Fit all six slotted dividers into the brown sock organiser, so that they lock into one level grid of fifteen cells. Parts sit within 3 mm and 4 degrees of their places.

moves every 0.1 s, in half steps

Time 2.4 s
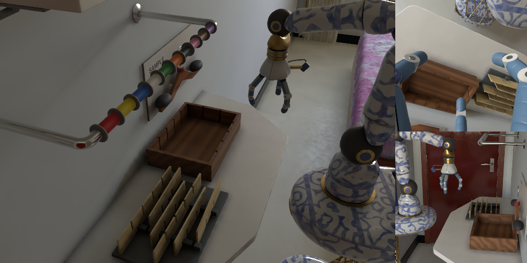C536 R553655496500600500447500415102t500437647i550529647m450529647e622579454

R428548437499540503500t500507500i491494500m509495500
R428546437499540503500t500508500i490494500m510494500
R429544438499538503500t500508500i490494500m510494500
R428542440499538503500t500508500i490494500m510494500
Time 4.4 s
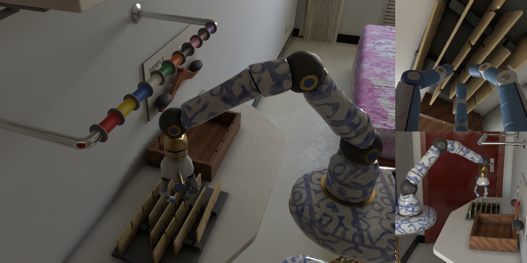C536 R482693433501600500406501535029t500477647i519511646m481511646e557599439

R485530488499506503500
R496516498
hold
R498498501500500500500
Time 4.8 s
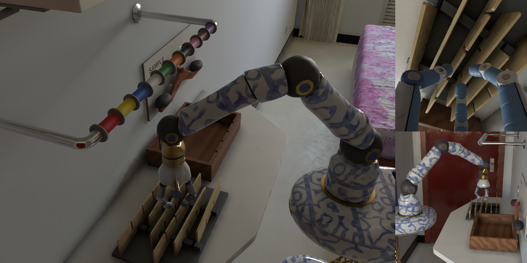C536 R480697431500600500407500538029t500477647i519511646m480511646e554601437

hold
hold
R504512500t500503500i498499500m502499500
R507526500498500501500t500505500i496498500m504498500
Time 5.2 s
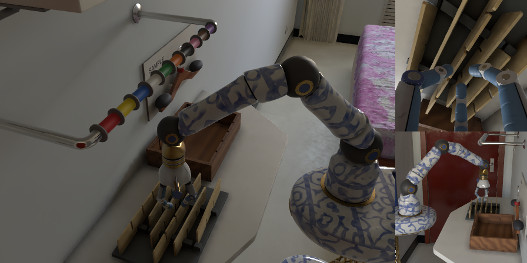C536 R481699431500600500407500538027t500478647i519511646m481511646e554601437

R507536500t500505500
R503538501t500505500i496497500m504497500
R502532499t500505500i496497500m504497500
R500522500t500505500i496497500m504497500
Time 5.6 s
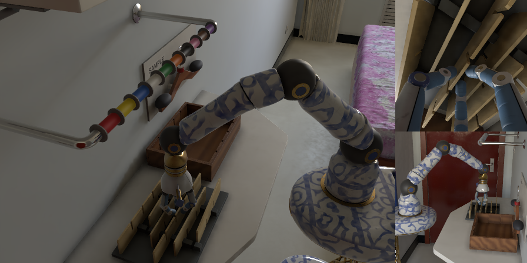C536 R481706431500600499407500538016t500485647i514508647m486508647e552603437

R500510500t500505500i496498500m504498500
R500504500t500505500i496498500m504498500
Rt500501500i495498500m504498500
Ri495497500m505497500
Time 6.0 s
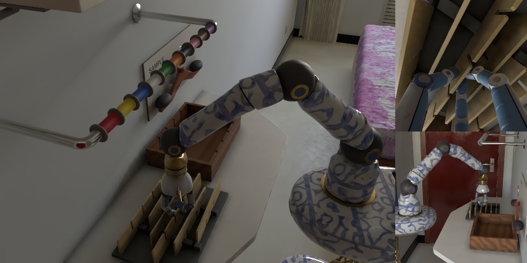C536 R481707431500600499407500538008t500488647i510507647m490506647e552604437

Ri495496499m500500499
Ri495496499
Rt500508497i493495496m507495496
Rt500518490i481488485m521487486
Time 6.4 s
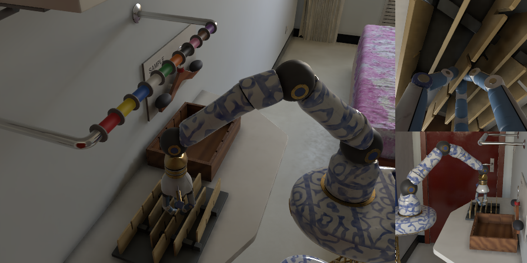C536 R481707431500600499408500538003t500488647i506505647m492505646e552604437

Rt500527483i471482473m531482475
Rt500528481i470481470m531481472
R500496500
R500488500m529482473
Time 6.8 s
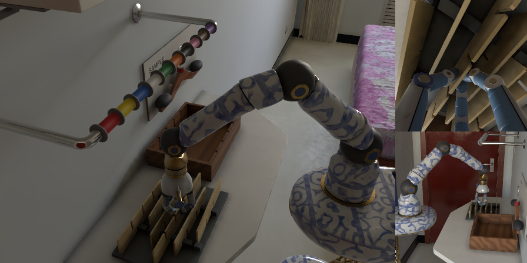C536 R481707431500600499408500538000t500489646i505504646m495504644e552604437

R500476500
R498454501
R499436503
R502426503
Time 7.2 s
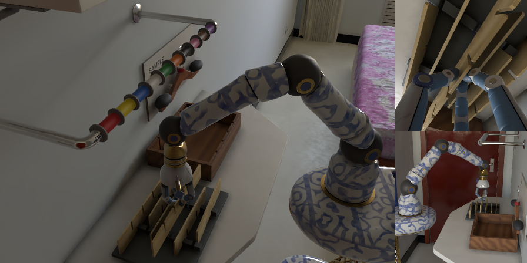C536 R481696432500600499407500538000t500489646i505504645m495504644e555601438

R503428508
R507444529
R511462555
R518478579
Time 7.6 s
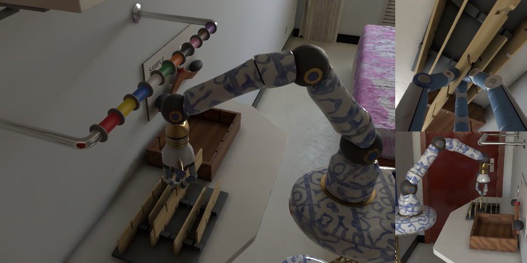C536 R483685439499600499407500538000t500489646i505504645m495504644e560596441

R521488596
R524498604
R524500604
R524500604e507494529
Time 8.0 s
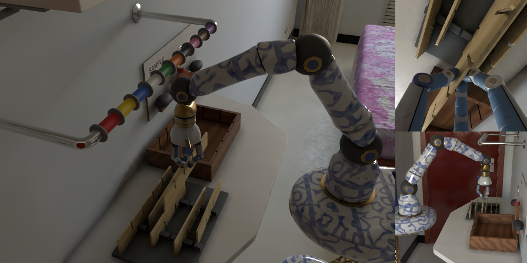C536 R488685461499600499407500538000t500489646i505504645m495504644e563593449

R524498604
R524498604
R522500605
R524500604502500499500
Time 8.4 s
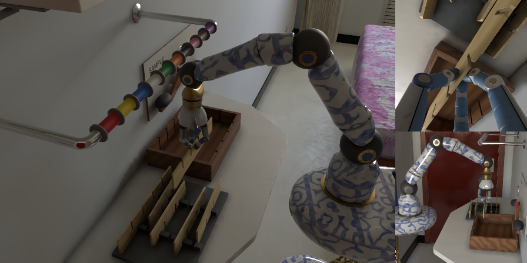C536 R492685483499600499407500538000t500489646i505504645m495504644e564592456

R523500602
R524498604
R524498604502500499500
R524500604
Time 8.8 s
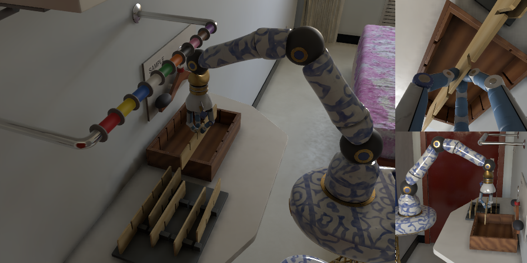C536 R497685505500600500407500538000t500489646i505504645m495504644e563594465

R522502600
R520506590
R517510575
R511512550
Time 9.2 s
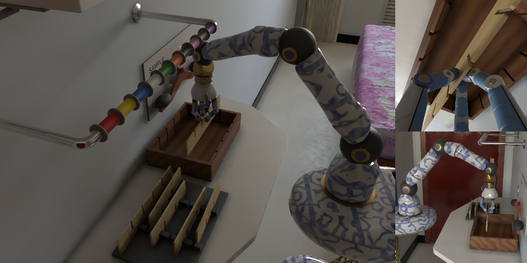C536 R501686523500600500407500538000t500489646i505504645m495504644e561598473

R506512527
R504508509
hold
hold
hold
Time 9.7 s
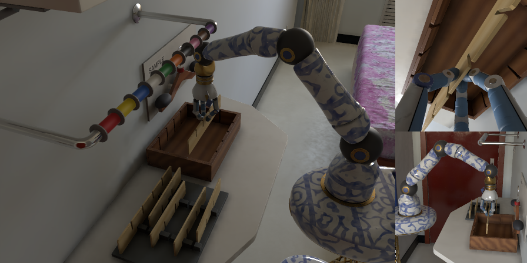C536 R502688525500600500407500538000t500489646i505504645m495504644e561599475

R500506500
R503512501498500501500
R502512499
R502508499
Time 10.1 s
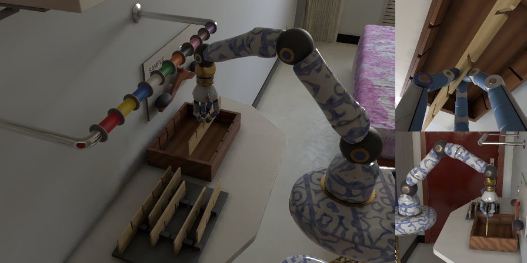C536 R502690525499600499407500538000t500489646i505504645m495504644e561599476

R500508500
R500510500
R500512500
R500514500
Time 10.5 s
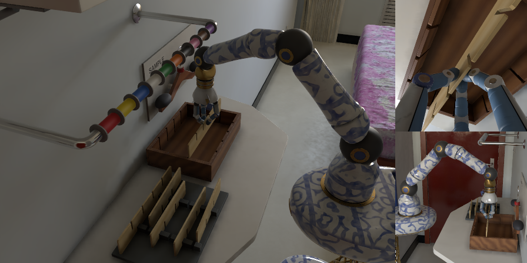C536 R502692525499600499407499538000t500489646i505504645m495504644e560600476

R500522500
R500528500
R500536500
R500540500
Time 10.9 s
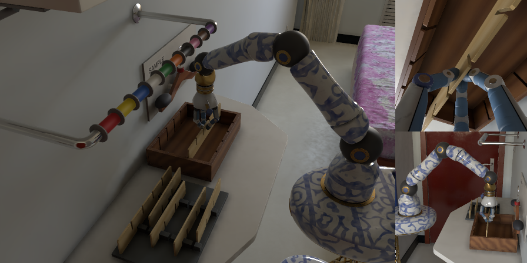C536 R502698525499600499407500538000t500489646i505504645m495504644e558602477

R500540500
R500536500
R500526500
R500518500
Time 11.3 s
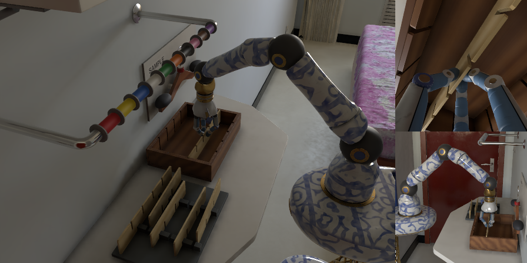C536 R502706525499600499407500538000t500489646i505504645m495504644e556604478

R500512500
R500510500
hold
hold
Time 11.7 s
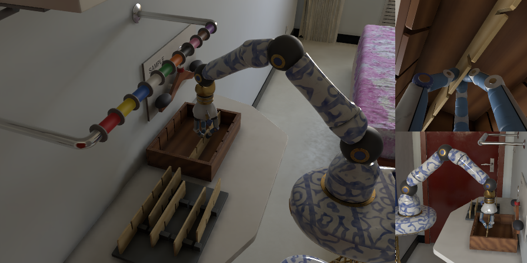C536 R502707525499600499407499538000t500489646i505504645m495504644e556605479

R500502500t500514492i483490488m516490489
R500496500t500500501i499500500m501500500
R500484500t500499500i501500500m499500500
R500470500t500499500i501500500m499501500
R500454496t500499499i501500499m499500499
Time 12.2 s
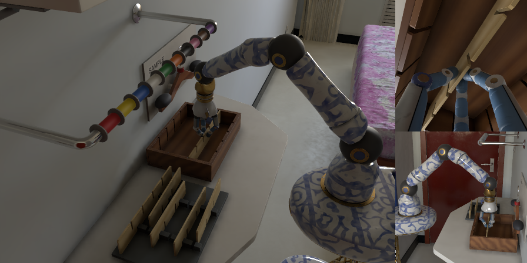C536 R502704525499600499407499538005t500486647i507505647m493505645e557604478

R495446489t500498499i501501499m498501499
R483452470t500492499i510505499m492504500
R471466447t500491499i512506500m489506501
R458480424t500493500m490505502
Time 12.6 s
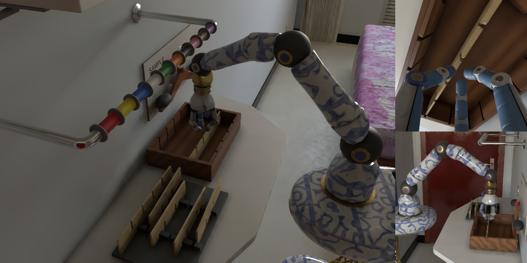C536 R498695519499600499407499538018t500480646i513508645m487508645e559600474

R451490413i506503501
R449498407m497501501
R449500407
R449500407
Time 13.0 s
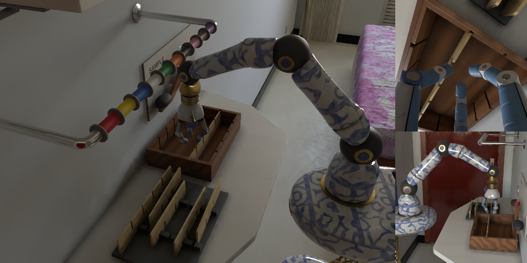C536 R488694500500600499407500538029t500477646i519511646m481511646e556600465

R448500408
R449500409
R450500408
R449500407
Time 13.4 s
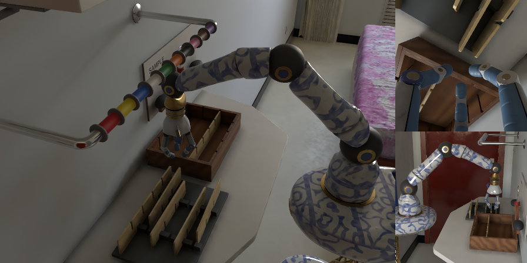C536 R478694480500600499407500538029t500477646i519511646m481511647e551603457

R449500407
R449500407
R449500407
R448502408501502502500
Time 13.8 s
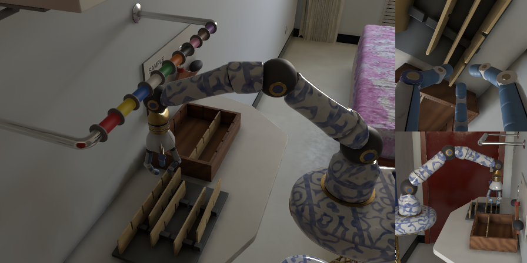C536 R467694460500600499407500538029t500477646i519511646m481511647e545610450

R450504411
R456510421
R466518436
R478522459
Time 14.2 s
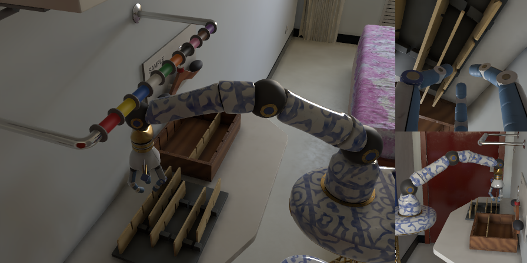C536 R458696443500600500408500539029t500477646i519511646m481511647e538620443

R490520480
R497512495
hold
R500500500
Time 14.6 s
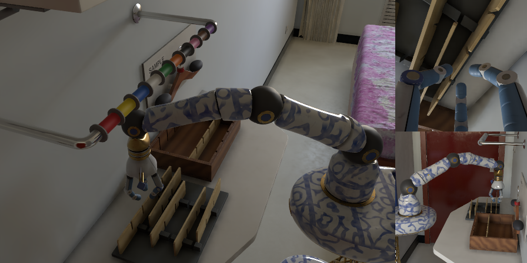C536 R456699441500600500408500539029t500477646i519511646m481511647e537623442

hold
R500500500t500503500i498499500m502499500
R500510500t500505500i496498500m504498500
R500520500498500501500
R500528500t500505500i496497500m504497500
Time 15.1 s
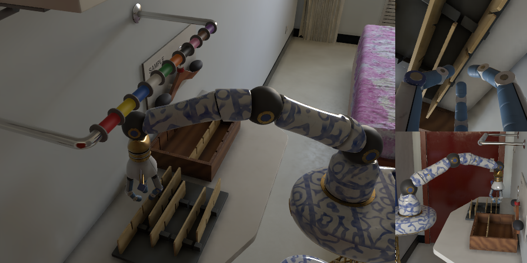C536 R456701441499600499408500539022t500481646i516510646m484510647e537623442

R501530502t500505500i496497500m504497500
R500528500t500505500i496497500m504497500
R500520500t500505500i496498500m505498500
R500510500500498500500t500505500i496498500m505498500
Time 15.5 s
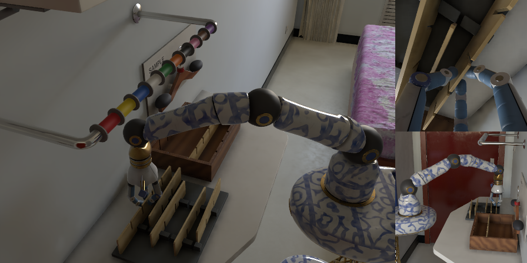C536 R456707441499600499408500539011t500486647i512507647m488507647e536625442

Rt500505500i496498500m505497500
R500500500500500500500t500499500i496497500m500499500
Ri495497499
Ri495496499
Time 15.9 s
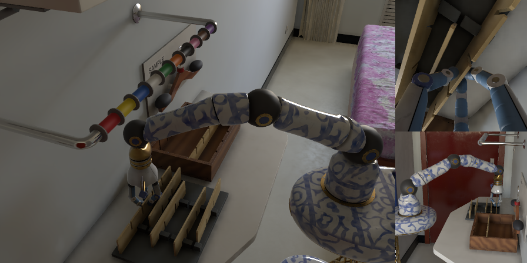C536 R456707441499600499408500538007t500487647i509506647m490506647e536625442

Ri495496499
Rt500512495i488492492m514492492
Rt500522487i477486480m526485480
Rt500529481i470482470m533481471
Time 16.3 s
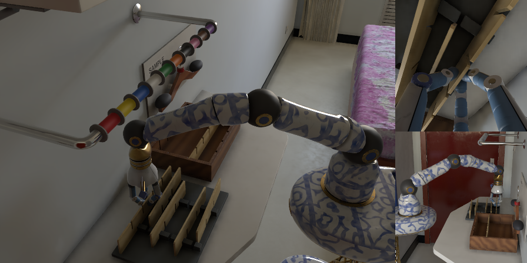C536 R456707441499600499408500538001t500488647i504504646m493504645e536625442

hold
R501496502
R501488502
R500476500
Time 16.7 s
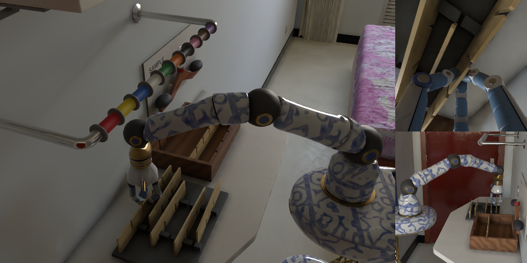C536 R456706441499600499408500538000t500489646i504504645m494504645e536625442

R500454500
R500436500
R502428503
R504432509
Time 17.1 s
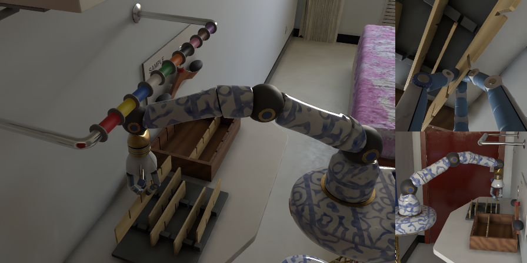C536 R456694441499600499408500538000t500489646i504504645m494504645e538621442

R510446530
R517462553e519470514
R527480575501500502500
R532492591
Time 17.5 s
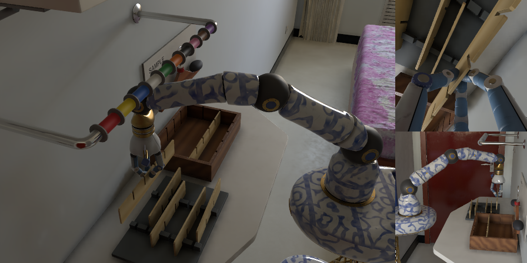C536 R460686451498600499407499538000t500489646i504504645m494504645e541615446

R534498601501500502500
R534500602501500502500
R533500600502500503500
R533500600
